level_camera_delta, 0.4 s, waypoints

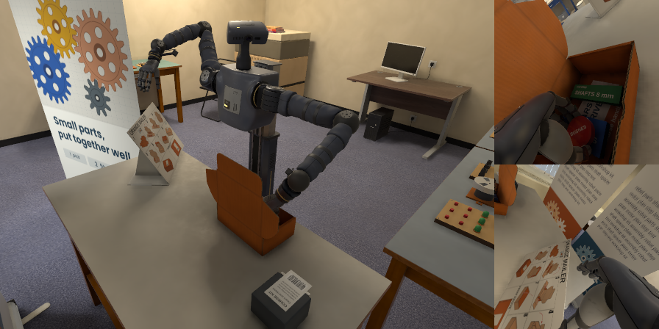R -459 391 1450, -3 99 -14, -22 -14 -97, 96, tips 15 -12 123, 21 106 124, 4 106 126, -12 107 121, -28 101 104. L 83 711 836, 0 100 0, 100 0 -3, 47, tips 15 -14 124, 21 -76 125, 4 -76 125, -13 -69 122, -27 -71 109. Base. Camera 1559, 1 49 87, 100 -3 0

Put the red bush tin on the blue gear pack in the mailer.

R500500500t500500500i500499501m500499500r500499500l499503499 L500502500500500500485t501482497i500512498m500505499l500500500
